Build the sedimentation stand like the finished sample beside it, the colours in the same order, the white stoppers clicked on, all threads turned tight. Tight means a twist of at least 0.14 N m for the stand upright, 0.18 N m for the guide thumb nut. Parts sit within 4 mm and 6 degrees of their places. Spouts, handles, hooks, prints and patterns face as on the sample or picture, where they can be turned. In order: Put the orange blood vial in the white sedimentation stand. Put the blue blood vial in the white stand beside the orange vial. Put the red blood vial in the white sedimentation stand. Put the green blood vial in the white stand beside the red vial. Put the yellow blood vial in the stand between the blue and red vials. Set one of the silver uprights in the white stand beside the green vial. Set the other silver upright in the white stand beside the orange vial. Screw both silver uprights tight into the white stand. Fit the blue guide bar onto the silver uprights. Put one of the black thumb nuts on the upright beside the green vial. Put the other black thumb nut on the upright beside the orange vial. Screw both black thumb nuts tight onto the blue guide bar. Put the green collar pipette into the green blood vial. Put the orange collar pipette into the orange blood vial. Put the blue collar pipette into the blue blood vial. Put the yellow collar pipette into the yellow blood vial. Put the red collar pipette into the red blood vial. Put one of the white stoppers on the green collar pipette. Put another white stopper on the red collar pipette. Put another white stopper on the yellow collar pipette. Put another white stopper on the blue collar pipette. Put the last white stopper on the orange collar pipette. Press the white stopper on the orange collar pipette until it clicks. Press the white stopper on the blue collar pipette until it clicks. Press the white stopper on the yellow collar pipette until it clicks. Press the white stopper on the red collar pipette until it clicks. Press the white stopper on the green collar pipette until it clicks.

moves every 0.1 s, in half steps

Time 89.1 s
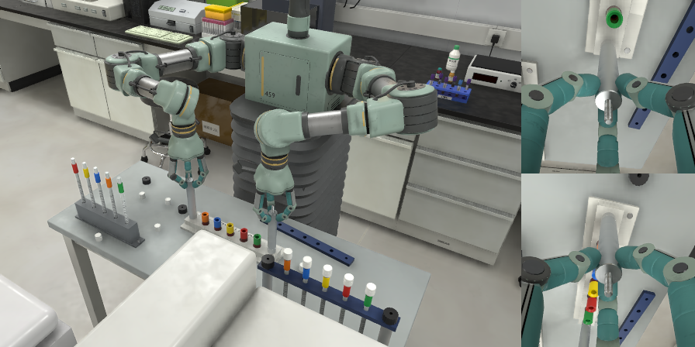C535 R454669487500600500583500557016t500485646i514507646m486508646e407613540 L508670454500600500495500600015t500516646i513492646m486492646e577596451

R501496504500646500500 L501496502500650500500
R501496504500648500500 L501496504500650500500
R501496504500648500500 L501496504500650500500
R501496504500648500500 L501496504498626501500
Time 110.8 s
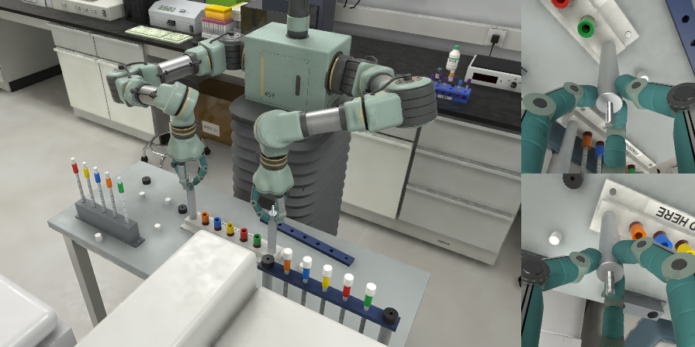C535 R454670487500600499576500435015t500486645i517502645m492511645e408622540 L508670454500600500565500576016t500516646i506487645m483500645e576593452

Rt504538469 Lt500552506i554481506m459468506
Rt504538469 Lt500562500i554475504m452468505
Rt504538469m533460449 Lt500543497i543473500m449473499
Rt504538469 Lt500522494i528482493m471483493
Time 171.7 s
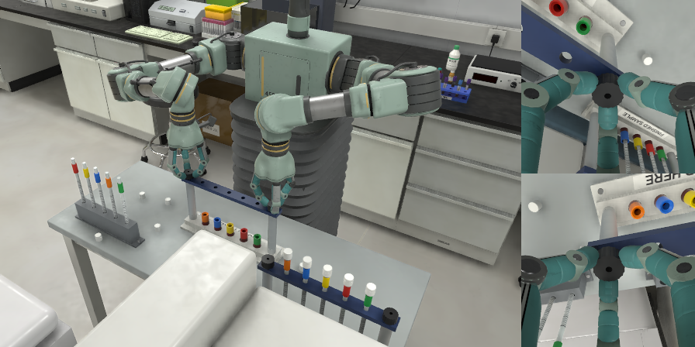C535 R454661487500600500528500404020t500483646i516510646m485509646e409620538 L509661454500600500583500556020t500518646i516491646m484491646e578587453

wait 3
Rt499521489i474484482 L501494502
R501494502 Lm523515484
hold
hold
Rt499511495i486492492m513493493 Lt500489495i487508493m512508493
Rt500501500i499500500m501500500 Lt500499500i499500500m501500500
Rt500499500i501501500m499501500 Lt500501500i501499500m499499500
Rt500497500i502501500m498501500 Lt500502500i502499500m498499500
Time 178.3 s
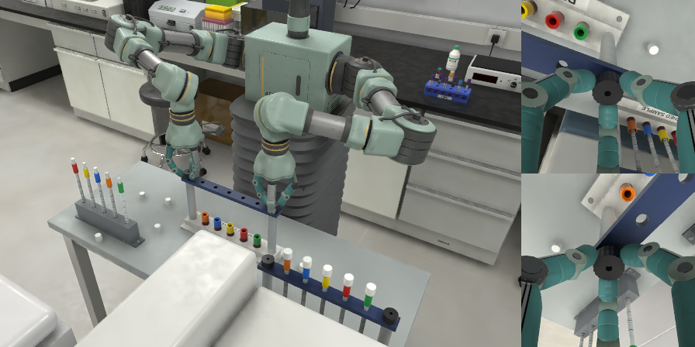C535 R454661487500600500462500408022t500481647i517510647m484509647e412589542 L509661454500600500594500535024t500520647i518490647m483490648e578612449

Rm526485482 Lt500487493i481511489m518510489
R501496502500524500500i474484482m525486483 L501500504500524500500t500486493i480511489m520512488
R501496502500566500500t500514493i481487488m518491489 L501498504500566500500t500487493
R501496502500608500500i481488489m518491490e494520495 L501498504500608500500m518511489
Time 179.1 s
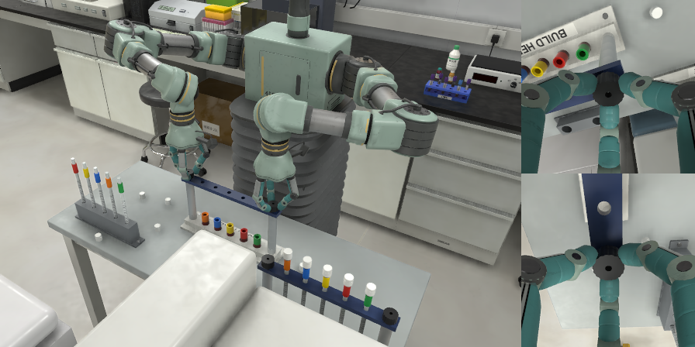C535 R454661487500600500406500467021t500481646i517508646m485510646e410592542 L509661454500600500588500453021t500519646i515490646m484492646e579607449

R501496502500650500500t500517491i477490486m519487487 L501498502500650500500
R501496502500650500500i476490486 L501496502498650501500
R501496502500650500500t500519490i475489485m521486486 L501498502498650501500
R501496502500650500500i474488484m522485485 L501496502498650501500
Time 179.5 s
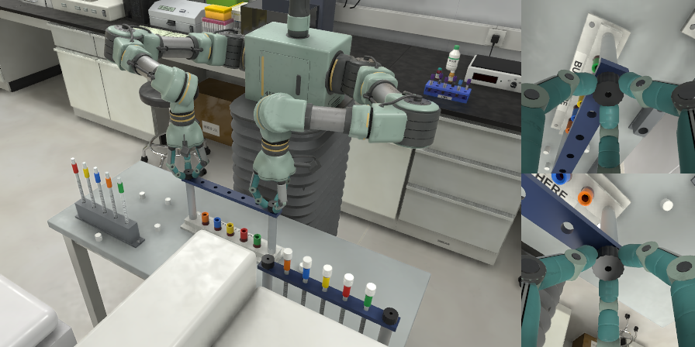C535 R454661487501600500410500545021t500482646i517509646m485509646e410596542 L509661454500600500528500404020t500519645i515490646m484492646e579603450

R501496502500650500500t500520489i473487483m523485484 L501498502499650498500
R501496502500650500500 L501496502499650498500i484512490m520508489
R501496502500650500500 L501498502499650498500
R499496502501648502500e496532495 L501496502500650500500t500485493i481513488m523510487
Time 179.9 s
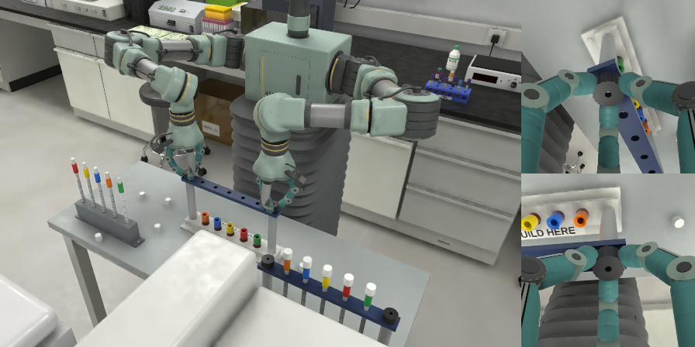C535 R454661487501600500470500595021t500482646i516509646m485509646e409599541 L509661454500600500450500413021t500519645i516490646m484492646e579599450

R499496502500648500500 L501498502500650500500t500483491i479514486m525511484
R499496502500650500500 L501496502500650500500t500482491i478515485m526512483
R499496502500650500500 L501498502500650500500t500481490i476516484m527513482
R499496504500650500500 L501496502500650500500
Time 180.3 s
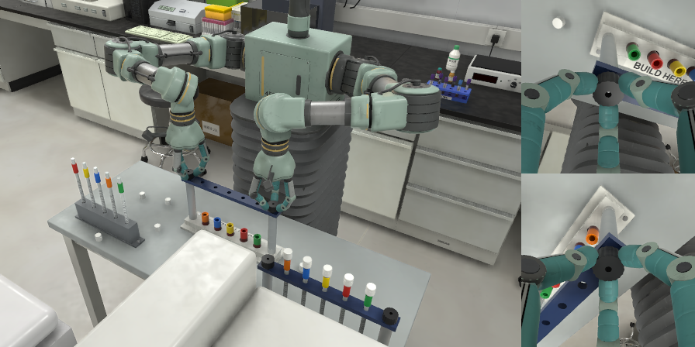C535 R454661487500600500547500588021t500482646i516509646m485509646e408604541 L509661454500600500403500476020t500518645i516491646m485492646e579595451

R499496504500650500500 L501496502500650500500
R501496504500650500500 L501496502500650500500
R501496504500650500500 L501496502500650500500
R501496504500650500500 L501496502500650500500
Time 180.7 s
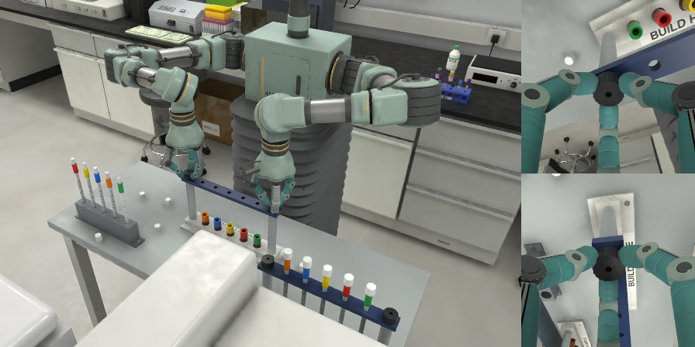C535 R454661487500600500596500527021t500482646i516509646m485509646e408609540 L509661454500600500415500553020t500518645i515491646m484492646e578592452

R501496504500648500500 L501496502500650500500
R501496504500648500500 L501496502500650500500
R501496504500648500500 L499496502500650500500
R501496504500650500500i473488483m524484483e507544490 L499496504500650500500
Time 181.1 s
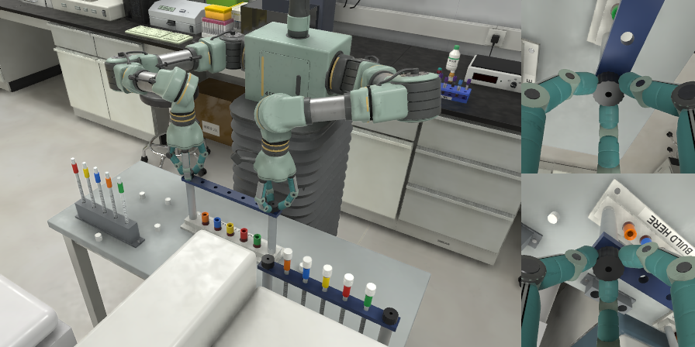C535 R454662487500600500587500450021t500482646i516509646m485509646e408614539 L509661454500600500480500598020t500518645i516491646m485492646e578590453

R501496504500650500500 L501496502500650500500
R501496504500626500500 L501496504500652500500
R501496504500584500500 L501496504500652500500
L501496504500626500500
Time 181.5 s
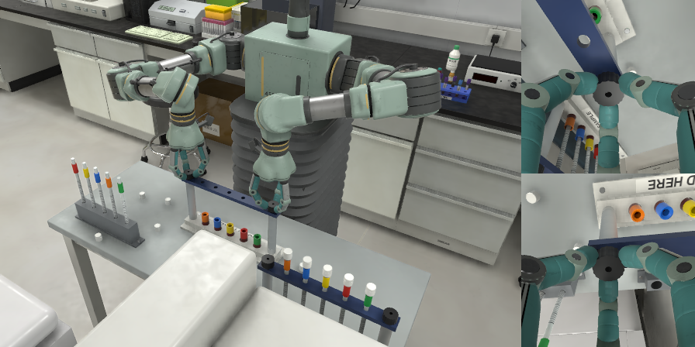C535 R454662487500600500534500406021t500482646i516509646m485509646e409620538 L509661454500600500557500582020t500518645i516491646m485492646e578588453

L501496504500584500500
hold
hold
hold
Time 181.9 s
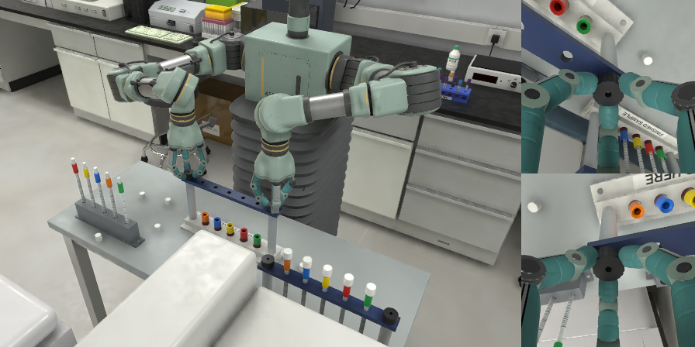C535 R454662487500600500527500404021t500482646i516509646m485509646e409621538 L509661454500600500582500557020t500518645i516491646m485492646e578587454

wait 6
Rt500510495i486493493m513491493 Lt500490496i488508494m515506493
Rt500501500i499500500m501500500 Lt500501500i499500500m501500500
Rt500498500i501501500m499501500 Lt500502500i501499500m499499500
Rt500497500i502501500m498501500 L501498504t500503500i502499500m498499500
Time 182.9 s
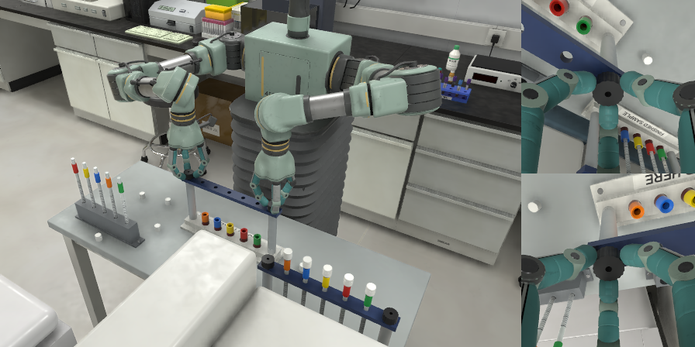C535 R454661487500600500527500404024t500481646i517510647m483510647e409620538 L509661454500600500583500556024t500520646i517490647m483491647e578587454

Rt500496499i503502499m497501499 Lt500503499i502499499m498499499
Rt500497500 Lt500502500
Rt500499500 Lt500500499
Rm498501500 Lt500499500i501500500
R501498502500476500500t500499501i501500501 L501498502500476500500i501500500m499499500
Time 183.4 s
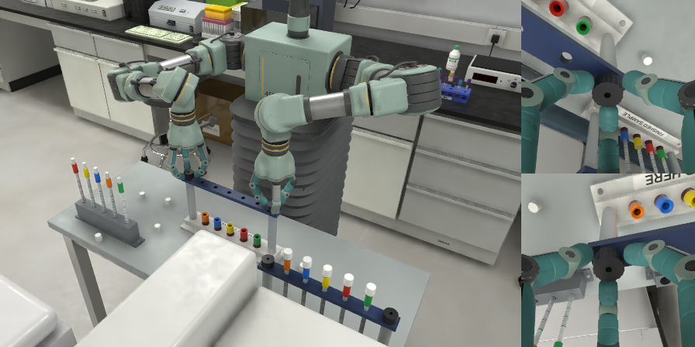C535 R454661488500600500527500404030t500477646i520512646m480512646e409620538 L509661454500600500583500556028t500522645i519489646m481490646e578587454

R501496502500434500500 L501498502500434500500t500501501i502500501m498499501e496500499
R501496502500392500500 L501496502500392500500t500502501i502499501
R501496502500366500500 L501496502498366501500t500502501m498499500
R501498502500356500500 L501496504498354501500m499499500
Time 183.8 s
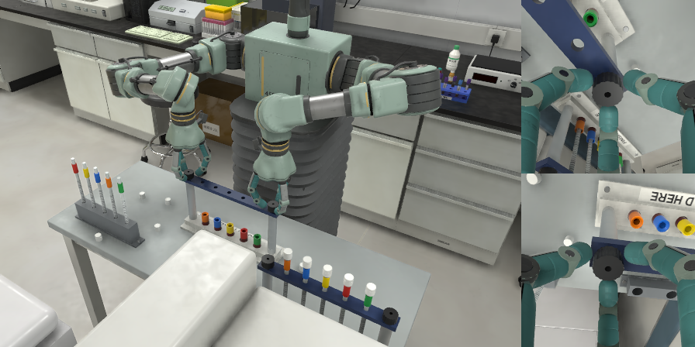C535 R454661487499600500566500425033t500476647i521512647m479512646e409617539 L509661454500600500550500586031t500523646i520488646m479489647e578587454

R501498502500352500500 L501498504500350500500
R501498502500352500500 L501498502500350500500t500501500
R501496504500350500500 L501498502500350500500
R501498504500350500500 L501498502500350500500
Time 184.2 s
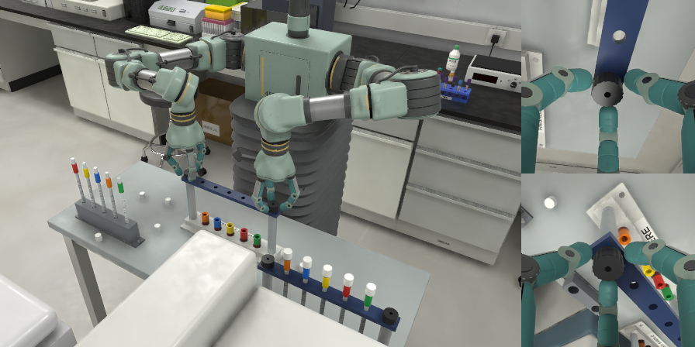C535 R454661487500600500600500495033t500476647i521512647m479512646e408611540 L509661454500600500473500596032t500524646i521488647m479488647e578589453

R501498504500350500500 L501498502498350501500
R501498502500352500500 L501498502498350501500
R501498502500352500500 L501498504498350501500
R501496502500352500500 L501496504498350501500
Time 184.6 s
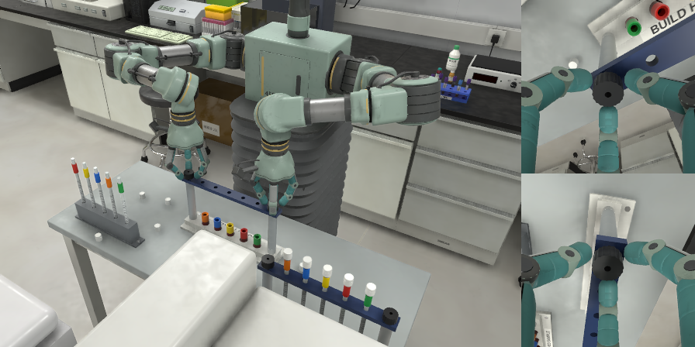C535 R454661487500600500573500568033t500476647i521512647m479512646e408605541 L509661454500600500412500547032t500524646i521488647m479488647e578592452

R501496502500350500500e501478504 L501496504501350502500
R501496502500350500500 L501498502501350502500
R501498502500350500500 L501498502501350502500
R501498502500350500500 L501498502500350500500
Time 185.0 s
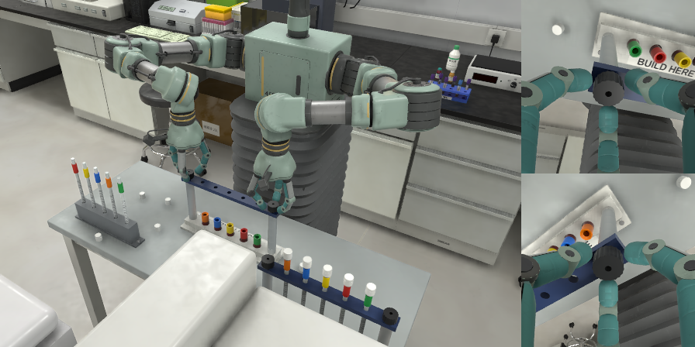C535 R454661487500600500512500599033t500476647i521512647m479512646e409601541 L509661454500600500402500479032t500524646i521488647m479488647e579595451

R501498504500350500500 L501498502500350500500
R501496504500350500500 L501498502500350500500
R501498504500350500500 L501498502500348500500
R501498502500352500500 L501496502500348500500
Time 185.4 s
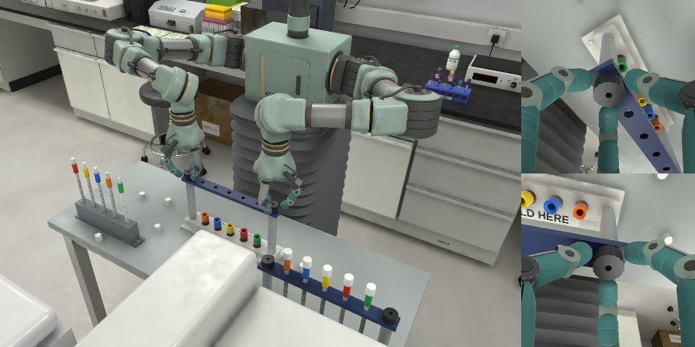C535 R454661487500600500429500570033t500476647i521512647m479512646e409597542 L509661454500600500457500410032t500524646i521488647m479488647e579599450

R501498502500352500500 L501498504500350500500
R499496502500352500500 L501496504500350500500
R501496502500350500500 L501498504500350500500e497520497
R499498504500350500500 L501498502500350500500
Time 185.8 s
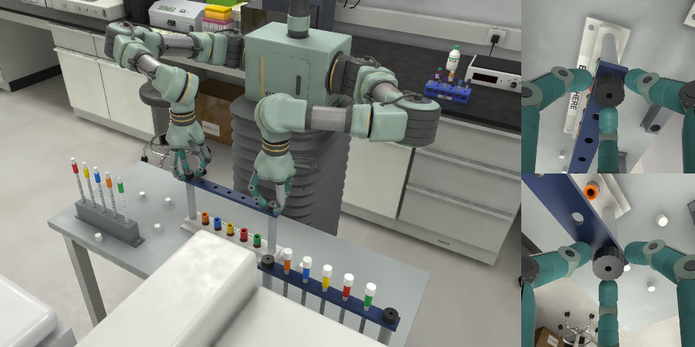C535 R454661487500600500400500498033t500476647i521512647m479512646e410593542 L509661454500600500535500406032t500524646i521488647m479488647e579603450

R501498502500350500500 L501498502500350500500
R501498502500350500500 L501498502500350500500
R501496502500350500500 L499496502500350500500
R501496502500374500500 L499498502500350500500
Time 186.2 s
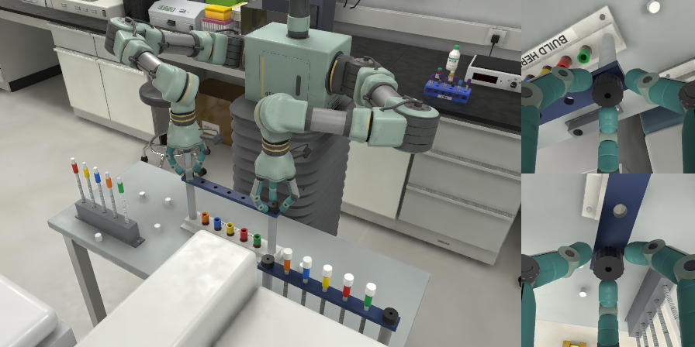C535 R454661487500600500432500427033t500476647i521512647m479512646e411590542 L509661454500600500592500461032t500524646i521488647m479488647e579606449

R501498504500418500500 L499498502500350500500
L501498504500374500500
L501496504500416500500
hold
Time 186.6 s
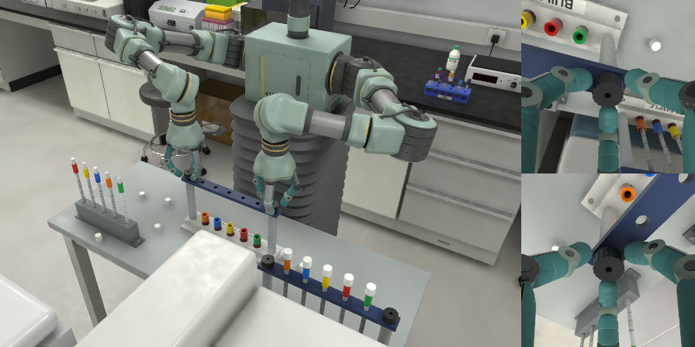C535 R454661487500600500461500408033t500476647i521512647m479512646e412589542 L509661454500600500597500525032t500524646i521488647m479488647e578611449

R501496502500498500500
L501498502
hold
hold
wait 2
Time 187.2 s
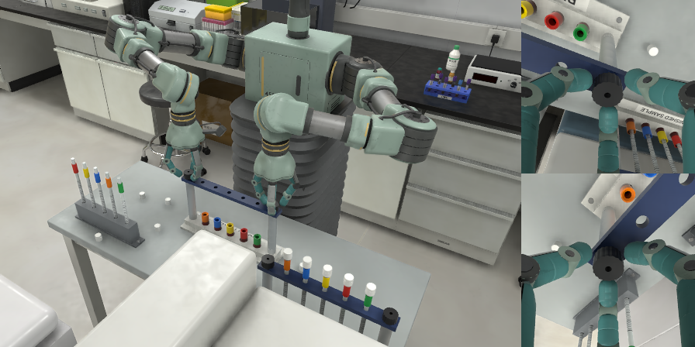C535 R454661487500600500463500407033t500476647i521512647m479512646e412589542 L509661454500600500593500536032t500524646i521488647m479488647e578611449

L501498502
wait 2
Rt500506500i495497500m503498501 Lt500496500i496503500m504502500
hold
Rt500506500i495497500m504498500 Lt500496500i496503500m504502500
Rt500506500i495497500m505497500 Lt500496500i498501500m505502500
Rt500501499i499500499m505497499 L501498502t500496501i500500499m505502500
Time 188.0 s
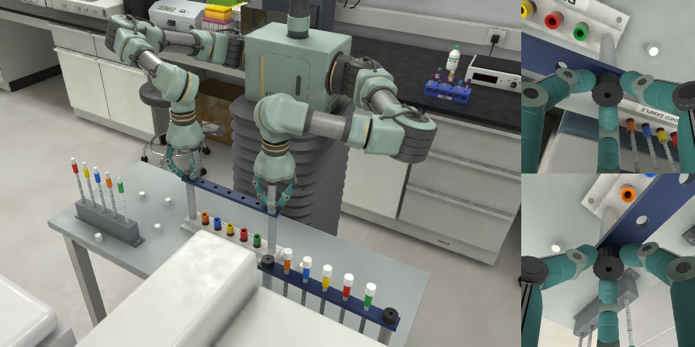C535 R454661487500600500463500407023t500482648i517510648m482510648e412589542 L509661454500600500593500536024t500519647i518490647m483490647e578611449

Rt500506497i493496496m506496497 Lt500500501i498501499m501501499
Rt500514493i483490490m516491491 Lt500493496i488507494m510506494
Rt500517492i479488488m519489488 Lt500487492i480512489m518511489
R501498502500524500500 L499498502500524500500t500485492i479512489m519511489
R501498502500566500500i481489489 L501498502498566501500
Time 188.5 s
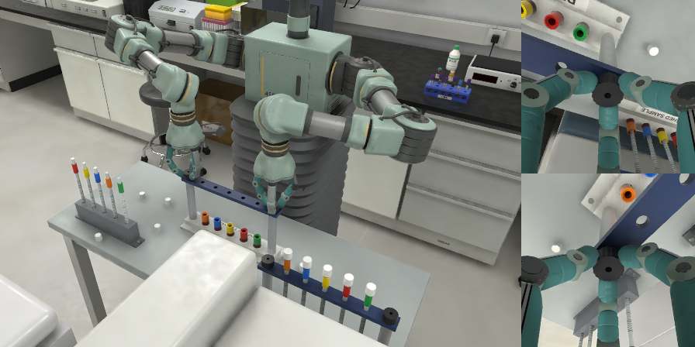C535 R454661487500600500461500408021t500483647i516509646m484510646e412589542 L509661454500600500594500534021t500518646i516491646m484491646e578611449

R499498502500608500500 L501496502498608501500i480511489m519510489
R499498502498634501500 L501496502500634500500t500485493m520510489
R499498502498644501500 L501496502499646498500i480512488m520510488
R501496502498648501500 L501496502499648498500t500484492i479513488m521511488
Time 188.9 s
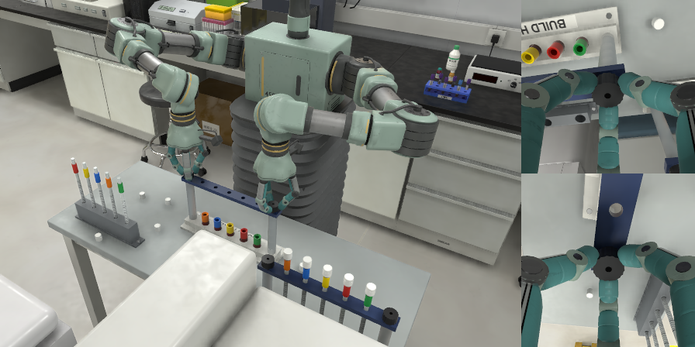C535 R454661487500600500415500448021t500482647i516509646m484510646e411591542 L509661454500600500596500473021t500518646i516491646m484491646e579607449

R501496502500650500500 L501498502500650500500i479513487m521511487
R501498502500650500500t500517491i479489488m518488489e493528496 L501496502500650500500i478513487m522511487
R499498504500650500500t500516492i480490489m517489490 L501496504500650500500t500484491i478513486
R499498504500650500500 L501496504500650500500t500482491i476514485m524512486
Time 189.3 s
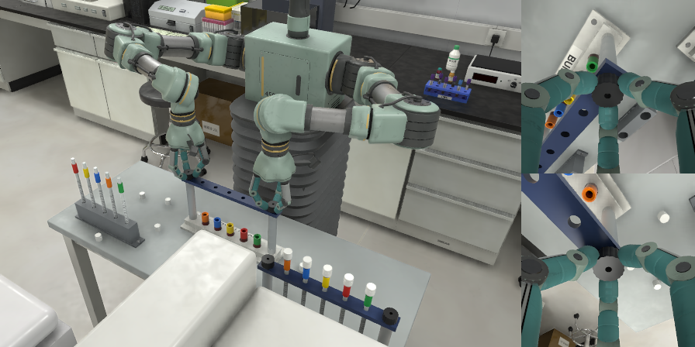C535 R454661487500600500403500525020t500483647i516509646m484510646e410594542 L509661454500600500547500412020t500518646i516491646m484491646e579603450

R499498504500650500500 L501496504500650500500t500481490i475515483m525514484
R501496504500650500500t500518491i478488487m520488488 L501496504500650500500
R501498504500650500500t500520490i476487485m522486486 L501496502498650501500
R501496504500650500500t500522488i474485482m525485483 L501496502498650501500
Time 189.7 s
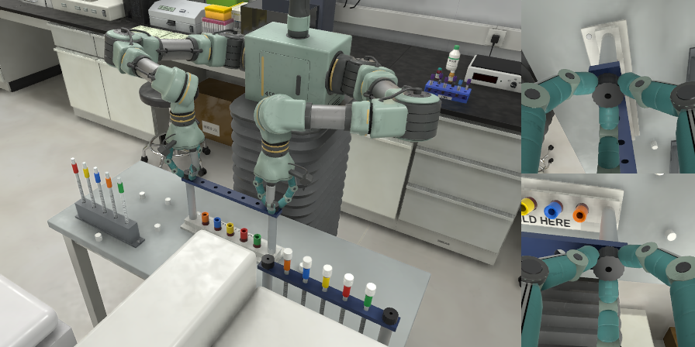C535 R454661487500600500451500587020t500483647i516509646m484509646e409598541 L509661454500600500469500405020t500518646i516491646m484492646e579599450

R501496504500650500500t500520490i476487485m522486486 L501496502498652501500
R501496504500650500500t500518490i478488486m520487487 L501496502499652498500
R501496504500650500500t500520490i476487485m522486486 L501496502499650498500
R501498504500650500500t500522488i474486483m524485484 L501496502500650500500m526513484
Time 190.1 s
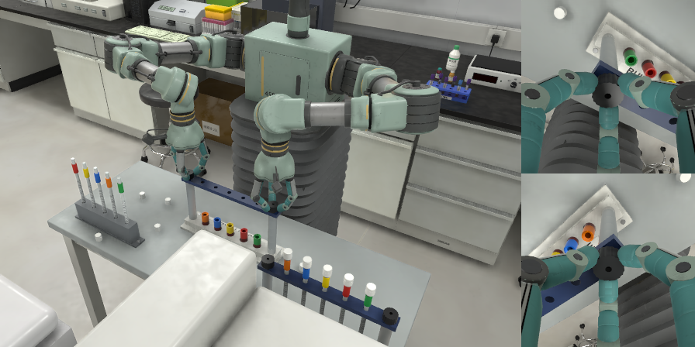C535 R454661487500600500529500596020t500483646i516509646m484509646e408602541 L509662454500600500410500457020t500518646i516491646m484492646e579596451

R501496504500650500500t500519490i476487485m521486486 L501496502500650500500
R501496504500648500500t500521489i475486484m523485485e498538494 L501496502500650500500
R501496504500648500500t500519490i477488486m521487487 L501496502500650500500
R501498504500650500500t500517491i479489488m519488488 L501496502500650500500
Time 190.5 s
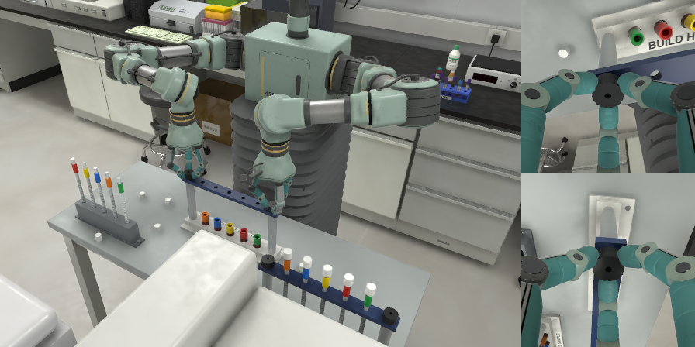C535 R454662487500600500589500546020t500483646i516509646m484509646e408607541 L509662454500600500406500535020t500518646i516491646m484491646e578593452

R503496503500650500500t500516492i481490489m517489489 L501496502500650500500
R502498501500650500500t500518491i479488488m520487488 L501496502500650500500
R502498501500650500500t500520489i477486485m523486485 L501496502500652500500
R501498502500650500500t500522488i474485483m525485483 L501496502500652500500
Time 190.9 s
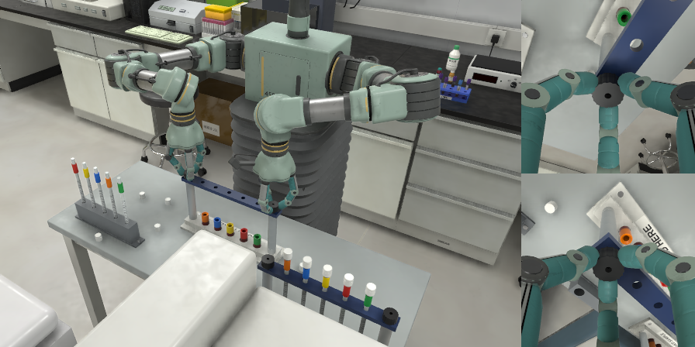C535 R454662487500600500595500468020t500483646i516509646m484509646e408613540 L509662454500600500460500592020t500518646i516491646m484491646e578590453

R501496502500650500500 L501496502500650500500
R501496502498650501500t500516492i481489489m518488489 L501496502500650500500
R501496502498626501500m517489490 L501496502500650500500
R501496502498582501500 L501496502500650500500
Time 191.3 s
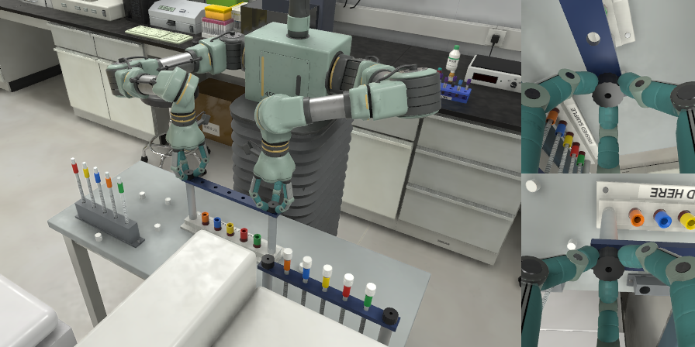C535 R454662487499600500544500410020t500483646i516509646m484510646e409618539 L509662454500600500539500592020t500518646i516491646m484491646e578588453

L501496502500626500500
L501496502499584498500
hold
hold
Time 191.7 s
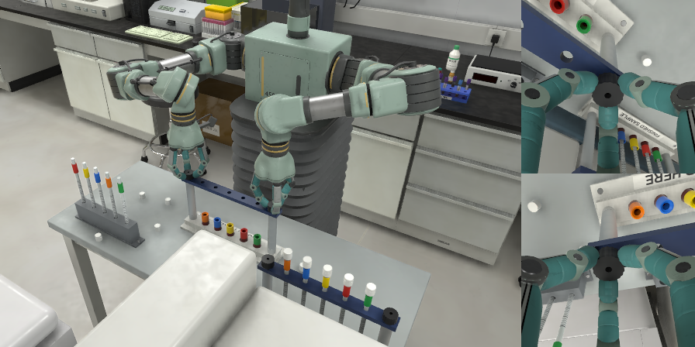C535 R454662487499600500528500404020t500483646i516509646m484510646e409619538 L509662454500600500581500558020t500518646i516491646m485491646e577587454

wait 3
Rt500508496i490494495m509494495 Lt500490495i487508493m514507493
Rt500501500i499500500m501500500 Lt500499500i499500500m501500500
Rt500499500i501501500m499501500 Lt500501500i501499500m499499500
Rt500498500i502501500m498501500 Lt500502500i502499500m498499500
Rt500497499i503502499m497502499 Lt500503499i502499499m497499499
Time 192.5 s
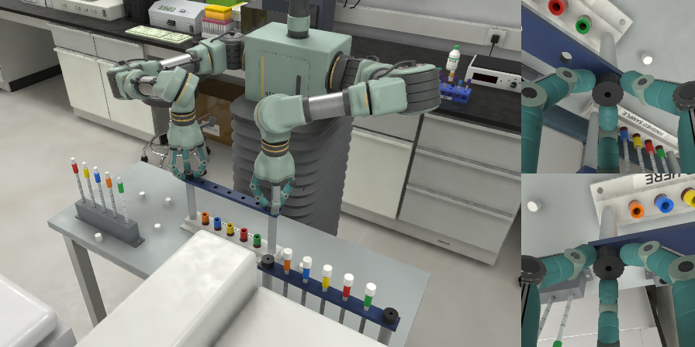C535 R454661487499600500528500404026t500480647i518510647m482511647e409619538 L509661454500600500582500557025t500521646i519490647m482490646e577587454

Rt500495500i503502500m496502500
Rt500496500i503502500m497501500 Li501499500
Lt500501500i502499500m498498500
R501498504500476500500i501501500 L501498504500476500500t500501501i502499501m498498501
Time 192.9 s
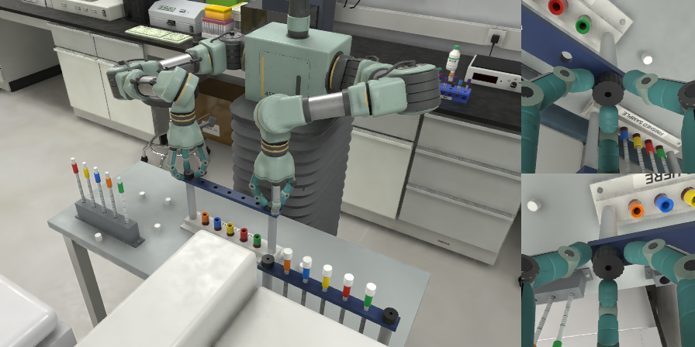C535 R454661487499600500528500404033t500476647i521512647m479512646e409619538 L509661454500600500582500557030t500523645i520489646m480489646e577587454

R501498504500434500500 L501498504501434502500t500501501
R501498504500392500500 L501498504501392502500t500501501
R501498502500366500500 L501498502501366502500i500499500e499510496
R501498502502356499500e499470502 L501498502500356500500t500501500
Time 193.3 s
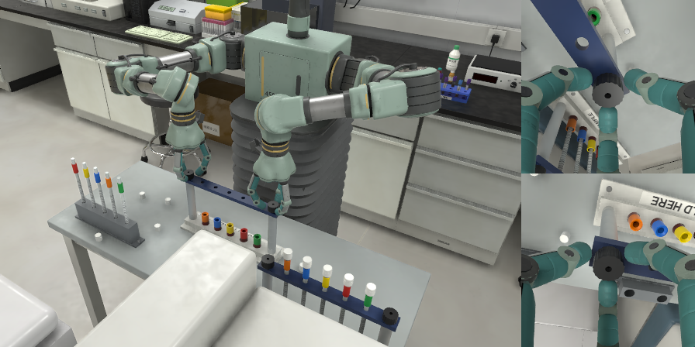C535 R454661487499600499574500432033t500476647i521512647m479512646e408616539 L509662454500600500541500591032t500524647i521488647m479488647e578588453

R501498502500352500500 L501498502500352500500
R501498502500352500500 L501498502500350500500
R501498502500350500500 L501498502498350501500
R501498504500350500500 L501498502498350501500
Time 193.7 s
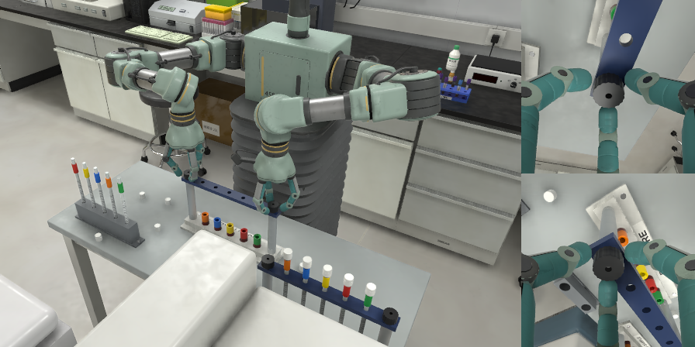C535 R454662487500600500600500506033t500476647i521512647m479512646e408611540 L509662454500600500463500593033t500525646i521488647m479488647e578590453

R501498504500350500500 L501496504500350500500
R501496504500350500500 L501496502500348500500
R501496502500350500500 L501498502500348500500
R501496502500352500500 L501498502498350501500
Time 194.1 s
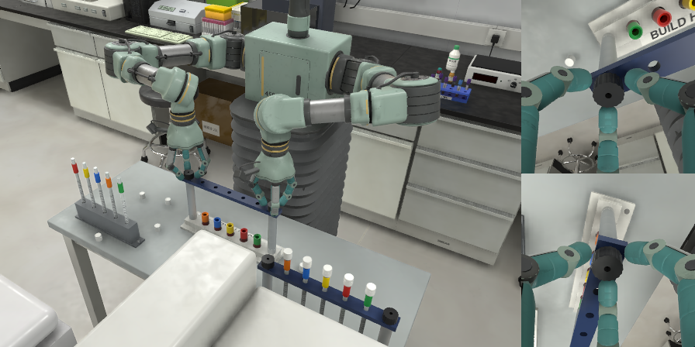C535 R454661487500600500565500576033t500476647i521512647m479512646e408605541 L509662454500600500407500538033t500525646i521488647m479488647e578592452

R501498502500352500500 L501498502498350501500
R501498502500350500500 L501498504500350500500
R501498502498350501500 L501498504500350500500
R501498502498350501500 L501496504500350500500
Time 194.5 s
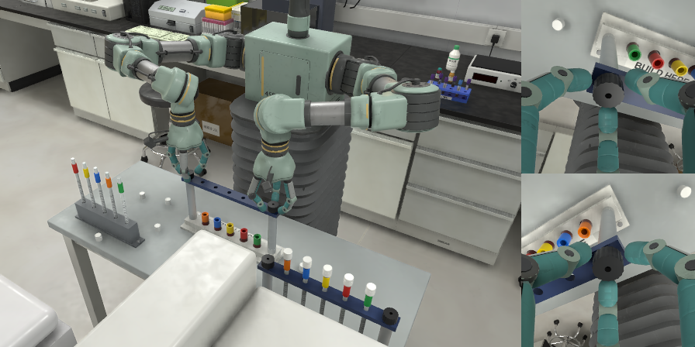C535 R454662487500600500491500600033t500476647i521512647m479512646e409600541 L509662454500600500409500459033t500525646i521488647m479488647e579595451

R501496504500350500500 L501498502498350501500
R501498504500350500500 L501496502498350501500
R501496502500350500500 L501498502498350501500
R501498502500350500500 L501498502500350500500
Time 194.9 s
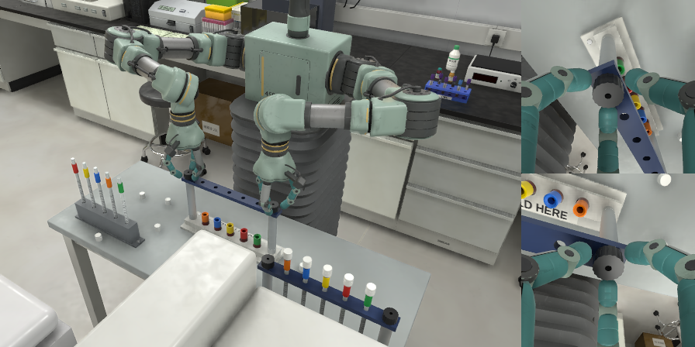C535 R454662487500600500422500562033t500476647i521512647m479512646e410596542 L509661454500600499466500406033t500525646i521488647m479488647e579599450

R501498502500350500500 L501498502500350500500
R501498502500350500500 L501498502501350502500e499522496
R501498502500350500500 L501498502498350501500
R501496502500350500500 L501496504498350501500
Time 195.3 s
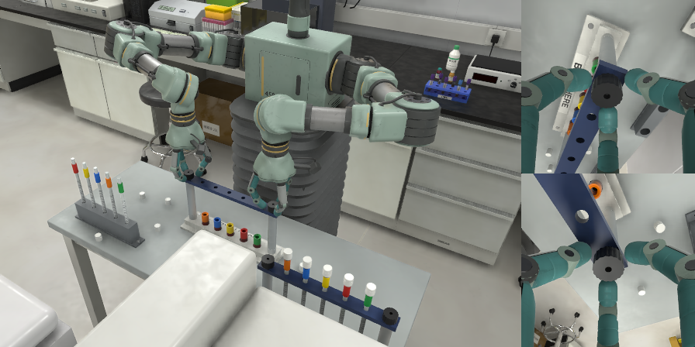C535 R454662487500600500401500487033t500476647i521512647m479512646e411592542 L509662454500600500544500410033t500525646i521488647m479488647e579602450

R499496504500350500500 L501496504500350500500
R499498504500350500500 L499498504500350500500
R499498502500350500500 L501498502501350502500
R501498502500374500500 L501498502500350500500
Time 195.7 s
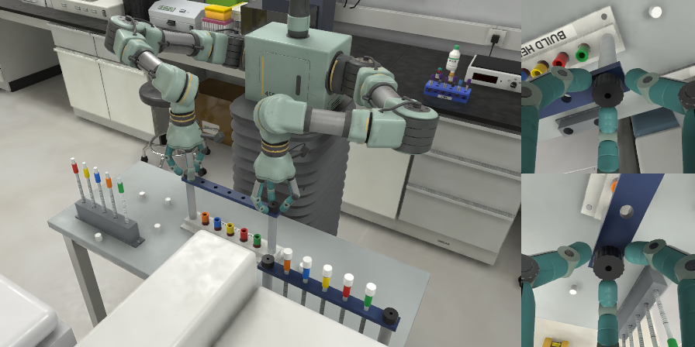C535 R454662487500600500441500419033t500476647i521512647m479512646e411590542 L509662454500600500595500470033t500525646i521488647m479488647e579606449

R501498502500418500500 L501498502498348501500
L501498502500372500500
L499498504500416500500
hold
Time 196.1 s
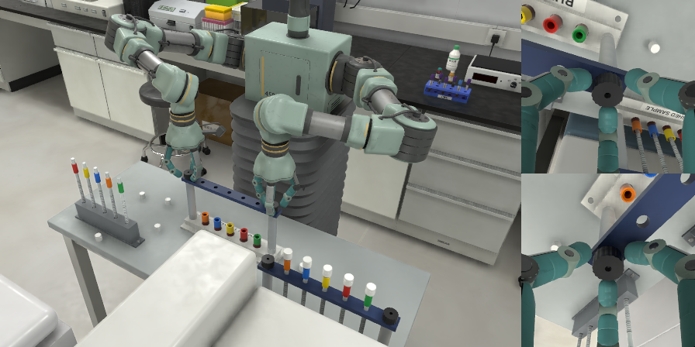C535 R454662487500600500463500407033t500476647i521512647m479512646e412589542 L509662454500600500595500533033t500525646i521488647m479488647e578611449

hold
L501496502
hold
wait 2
Rt500505500i496498500m503498500 Lt500496500i496502500m503502500
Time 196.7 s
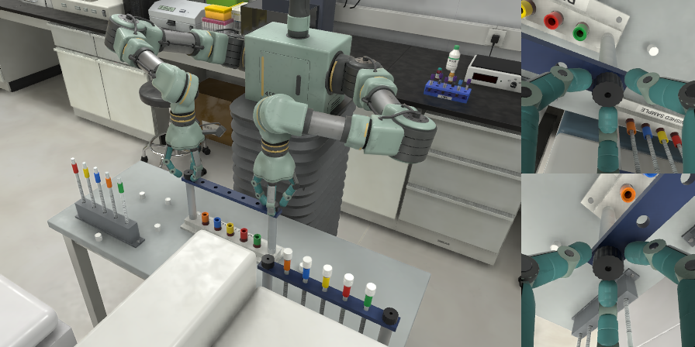C535 R454662487500600500463500407033t500476647i521512647m479512646e412588542 L509661454500600500593500536033t500525646i521488647m479488647e578611449

Rm504498500 Lt500495500m504502500
Rt500506500i496498500 Li496503500m504502500
Rt500506500i495498500m504498500 Lt500495500i496503500m504503500
Rt500501500i495497500m504498500 Lt500498500i500501500m504503500
Rt500509496i490494495m509495496 Li498501499m501501499
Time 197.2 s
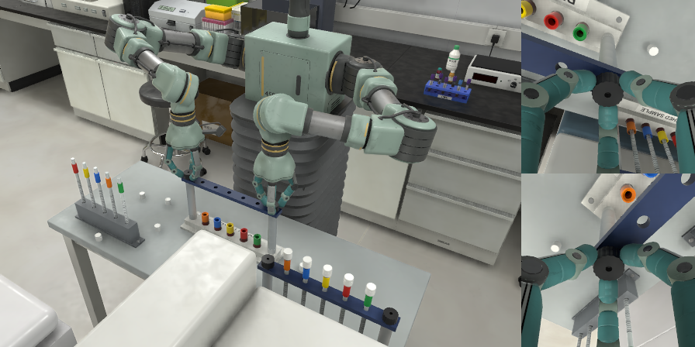C535 R454661487500600500463500407024t500481648i517510648m483510647e412588542 L509661454500600500593500536024t500520647i518490647m483490647e578611449

Rt500525485i470483478m529483479 Lt500483491i477513486m522512486
Rt500539471i457475456m542475457 Lt500470481i463521470m535520470
R501496502500506500500t500541466i455474448m544474449 L501498504498506501500t500469479i462522467m536521468
R501496502500542500500t500540467i456474450m544474451 L501496504498544501500t500470481i463521469m535521470
